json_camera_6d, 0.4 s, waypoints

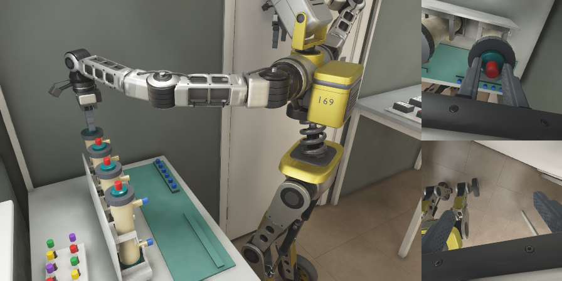R 298 -429 1367, 1 84 54, 47 -48 74, 110. L -389 -51 1021, -1 88 48, -47 -43 77, 28. Base. Camera 1503, 1 -88 -48
{"right": {"position": [0.298, -0.429, 1.367], "rotation": [-0.884, -0.246, 0.397, 0.467, -0.483, 0.741], "gripper": 0.110}, "left": {"position": [-0.389, -0.051, 1.021], "rotation": [-0.883, 0.217, -0.416, -0.469, -0.430, 0.772], "gripper": 0.028}, "base": [0.000, 0.000, 0.000]}

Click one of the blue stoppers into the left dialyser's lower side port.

{"right": {"position": [0.297, -0.429, 1.367], "rotation": [-0.884, -0.245, 0.397, 0.467, -0.484, 0.740], "gripper": 0.110}, "left": {"position": [-0.389, -0.055, 1.019], "rotation": [-0.884, 0.218, -0.413, -0.466, -0.432, 0.772], "gripper": 0.028}, "base": [0.000, 0.000, 0.000]}
